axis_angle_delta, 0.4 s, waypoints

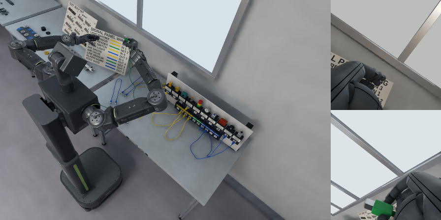R 508 83 574, -14 99 -2, 98 14 -16, 4, tips 14 25 91, 16 47 93, 6 38 53, -8 36 47, -18 35 43. L 507 403 385, 55 -79 -26, -82 -57 0, 81, tips 13 10 103, 18 -89 104, 3 -90 105, -11 -90 102, -24 -88 86. Base. Camera -239 -775 1390, 51 32 -79, 66 -74 13

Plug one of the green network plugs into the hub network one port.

right position: 0.0 0.0 0.0; gripper: 0.0; thumb: 0.2 1.3 -0.6; index: 0.3 -1.4 -1.0; middle: 0.0 0.0 0.0; ring: 0.0 0.0 0.0; little: 0.1 -0.1 0.1
left position: 0.0 0.0 0.0; rotation: 0.87 0.49 -0.03 0.1; thumb: 0.0 0.0 0.0
base: 0.0 0.0 0.0
